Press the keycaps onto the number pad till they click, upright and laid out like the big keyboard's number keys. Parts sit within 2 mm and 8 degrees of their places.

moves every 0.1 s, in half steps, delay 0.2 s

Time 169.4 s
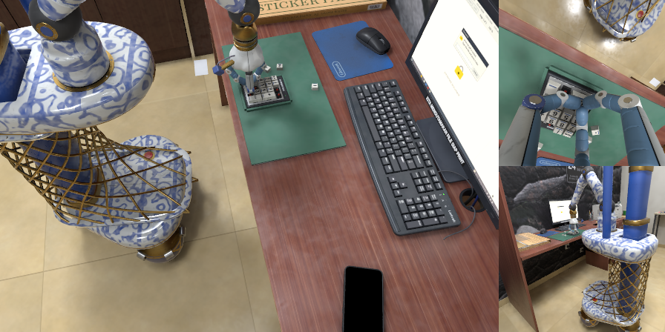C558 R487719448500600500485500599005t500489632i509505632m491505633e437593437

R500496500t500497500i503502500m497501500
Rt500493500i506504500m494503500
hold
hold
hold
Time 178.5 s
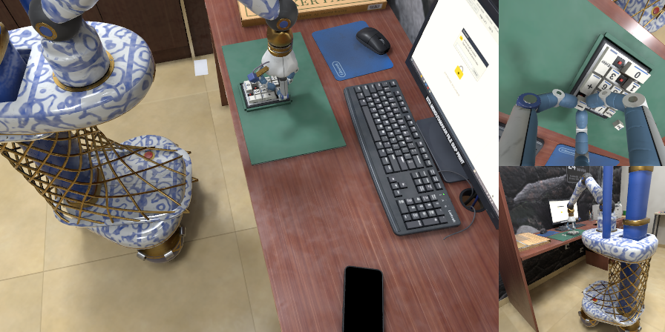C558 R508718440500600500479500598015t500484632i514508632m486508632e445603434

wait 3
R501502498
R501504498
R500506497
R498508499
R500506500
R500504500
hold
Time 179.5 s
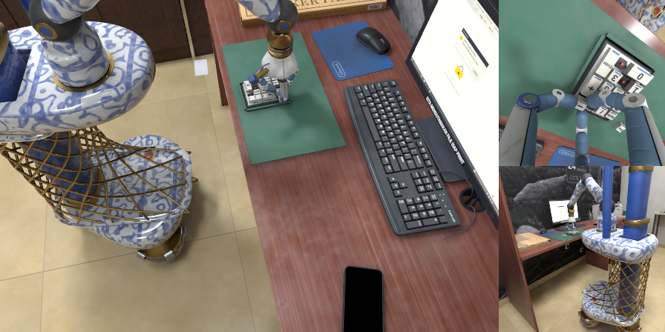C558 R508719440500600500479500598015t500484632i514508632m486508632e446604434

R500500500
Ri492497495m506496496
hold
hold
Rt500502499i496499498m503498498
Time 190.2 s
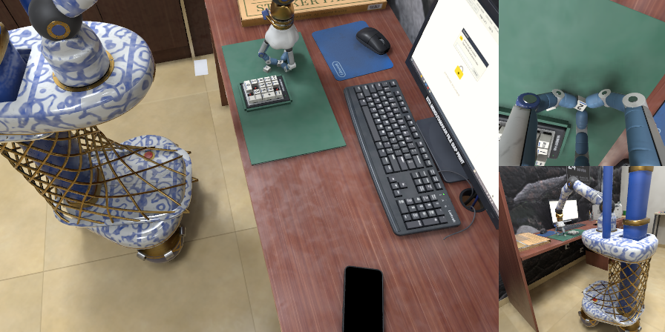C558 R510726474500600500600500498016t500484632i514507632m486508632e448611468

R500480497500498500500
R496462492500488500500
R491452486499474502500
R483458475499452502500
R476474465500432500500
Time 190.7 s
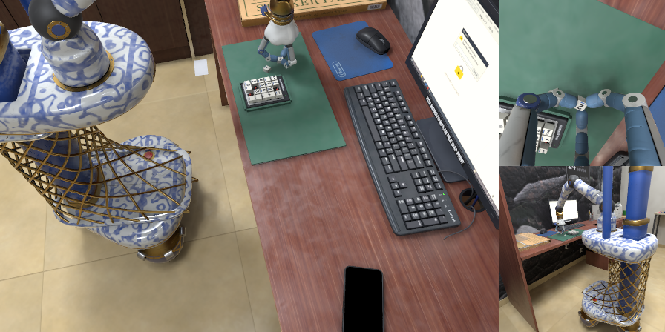C558 R509719472500600500600500507016t500484632i514507632m486508632e445606466

R470488456502418501500
R467496454500412503500
R468500455499410502500
R468500455500410500500
R468500452502410501500
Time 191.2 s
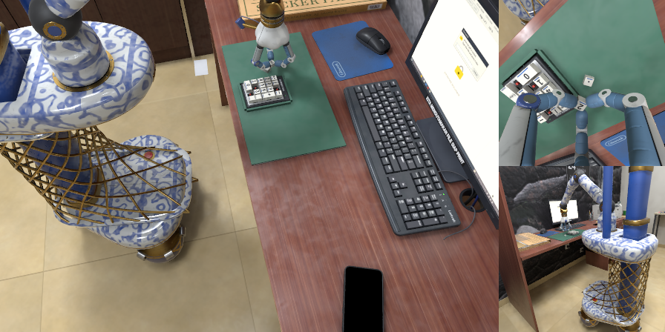C558 R502715461500600500569500573016t500484632i514507632m486508632e442598453

R468498452500410503500
R470500456499414502500
R472500460500422500500
R480504470502444501500
R487508481500466500500e497498488
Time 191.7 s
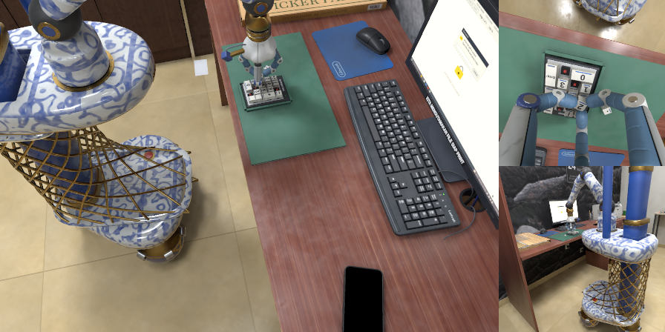C558 R493716449500600500495500600016t500484632i514507632m486508632e438594440

R495510494499482502500
R498508499
R500506500500500500500
hold
hold
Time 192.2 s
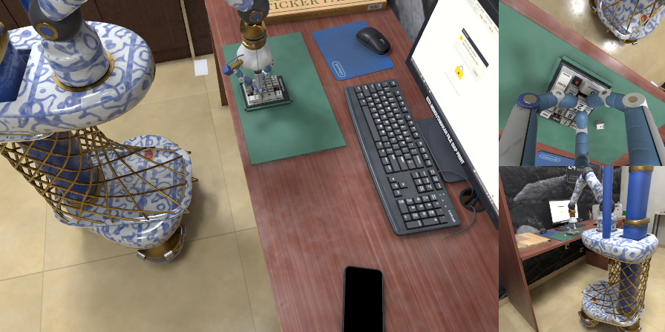C558 R492718447500600500478500598016t500484632i514507632m486508632e438594438

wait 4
R498502499
R498504499
R498506499
R500506500
R500506500
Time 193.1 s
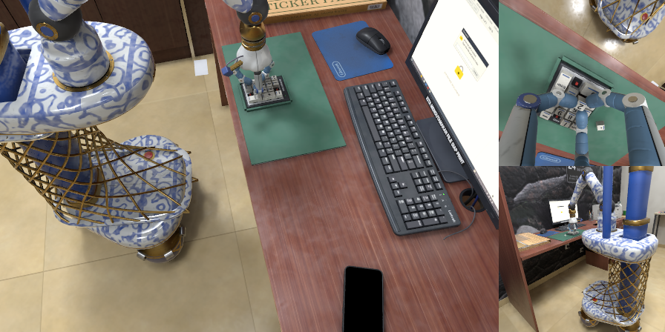C558 R491719446500600500479500598016t500484632i514507632m486508632e439595438

hold
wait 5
Rt500502499i496498498m503498498
Rt500499500i499500500m501500500
Ri501501500m499501500
Rt500498500i502501500m498501500
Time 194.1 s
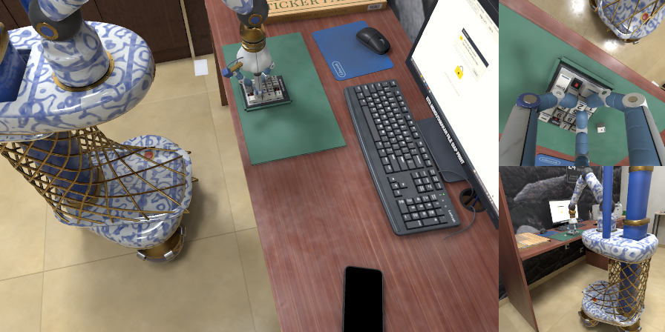C558 R492719446500600500479500598016t500484632i514507632m486508632e439595438

Rt500498500
hold
Ri502501500
hold
Ri501501500m499501500
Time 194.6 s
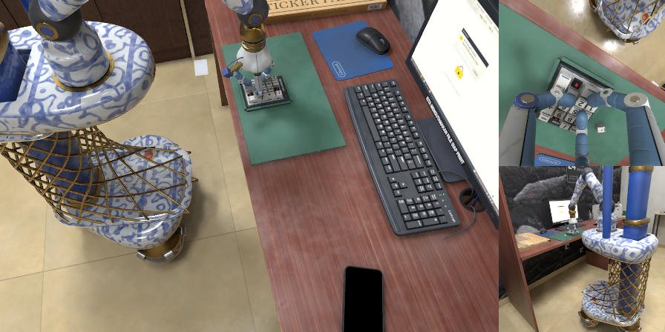C558 R492719446500600500479500598021t500481632i516509632m484509632e439595438

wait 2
R500496500t500505501i496498500m504498501
R500494500
Ri496498500
Rt500504500i496498500m505497500
Rt500504500i496498500m505497500
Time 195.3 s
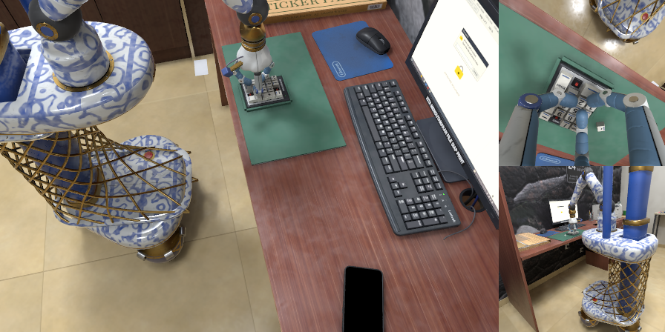C558 R492719446500600500479500598014t500486633i513508633m486508633e439595438

Rt500505500i496498500m505497500
R500504500t500505500i496497500m505497500
R500508500t500505500i496497500m505497500
R500512500t500505500i496497500m505497500
R500516500t500502500i497499500m501499500
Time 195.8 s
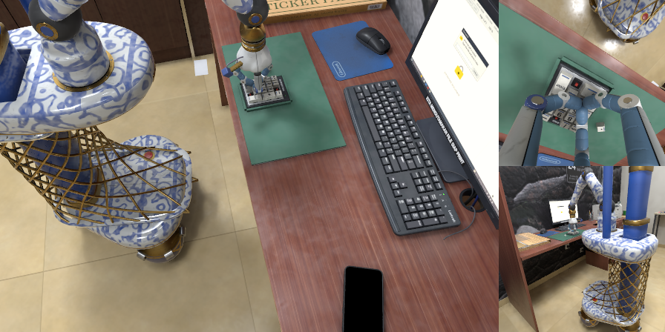C558 R492719447500600500479500598000t500492633i508504633m493504633e439595438

R500524500t500508495i490495493m510494492
R498530499t500514489i482490483m518489483
R498534499t500519484i477486475m524485475
R498534499t500517487i478487479m522486478
hold
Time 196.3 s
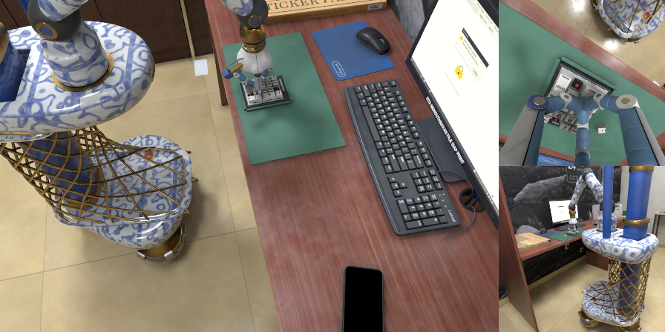C558 R492720446501600500479500598000t500495630i506504630m495505630e440596438

Rm522486480
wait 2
R497512500t500515489i480488482m520487482
R499492502t500507496i488493492m511492492
R503480510500512500500t500492501i504502500m495501500
R510474524500528500500t500486502i510506501m488505501
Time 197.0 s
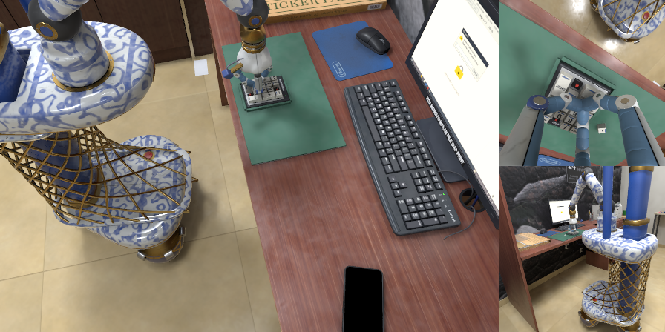C558 R492720446500600500479500598000t500495631i506503631m495504631e439595438

R519482546500554500500m489506502
R529494563500580500500t500493501
R532506572500590500500t500498500m497502501
R533514571498588499500
R526516553498566499500
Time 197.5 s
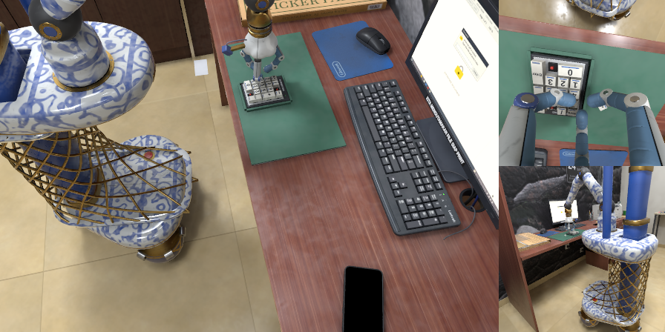C558 R497717459500600500534500594020t500481633i516509632m484509633e441597449

R514516535501542498500
R505510514501520498500
hold
R500500500
hold
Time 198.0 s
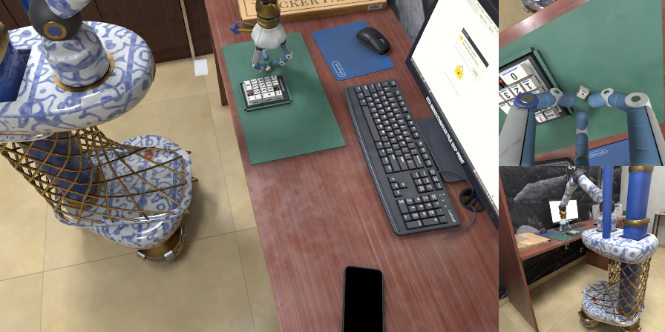C558 R501720468500600500564500576021t500481633i516509632m484509633e443601457

hold
R497508500
R495518504
R495524504500498500500
R498524503
R500518500
R500512500
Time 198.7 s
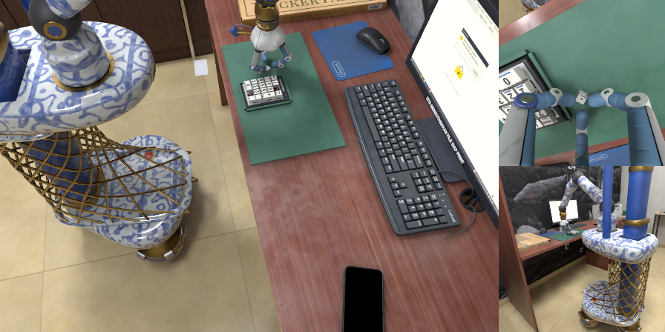C558 R500724468500600500564500577021t500481633i516509632m484509633e445603458

hold
R500502500
Rt500504500i498499500m502499500
Rt500506500i496498500m504497500
hold
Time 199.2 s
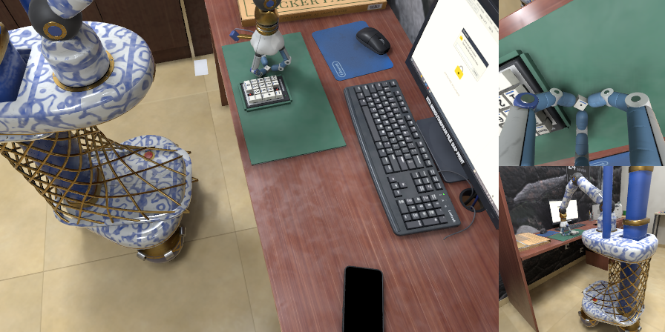C558 R500726468500600500564500577021t500481633i516509632m484509633e446604458

Rt500500499i500500501m501500500
Rt500501498i497498498m503499497
Rt500503497i494497496m506497496
Rt500505497i493496495m507496495
hold
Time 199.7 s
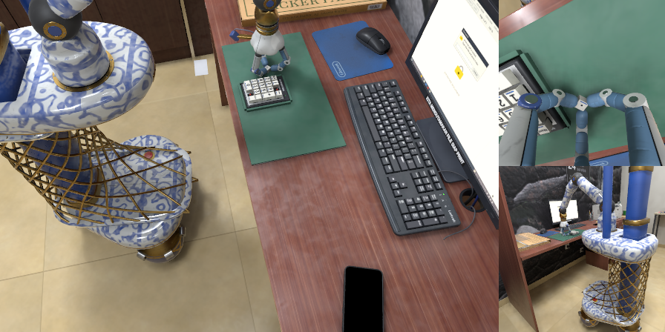C558 R500726468500600500564500577016t500485632i514508633m486508633e446604458

hold
R500492500
R498480499500498500500
R492464487500488500500
R485452469500472500500
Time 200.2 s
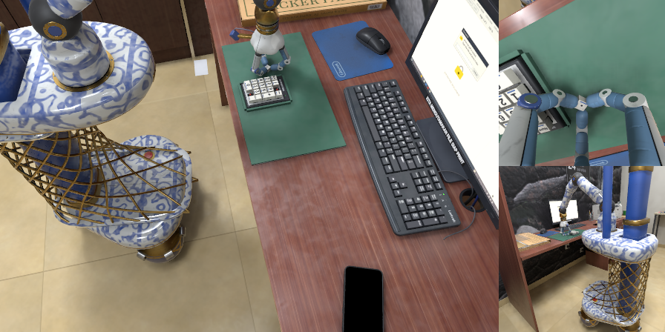C558 R500724468500600500563500578015t500485632i514508632m486508632e445602457

R475458440502446501500
R464474417500422503500
R459488406499412502500
R460496409500412500500
R468504432502434501500
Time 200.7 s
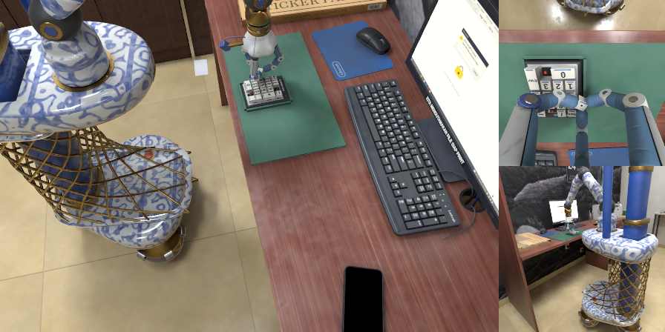C558 R493715451500600500514500599015t500485632i514508632m486508632e438593443

R481510459500460503500
R491510481499480502500
R497510493i492496495
hold
hold
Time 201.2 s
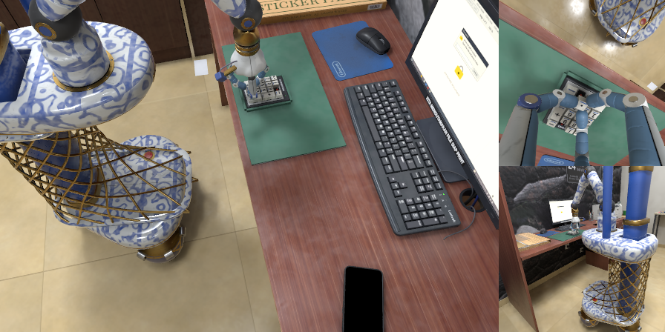C558 R488717441500600500479500598015t500485632i514508632m486508632e436593434

hold
hold
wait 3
R501502498
R502504497500498500500
R501506498
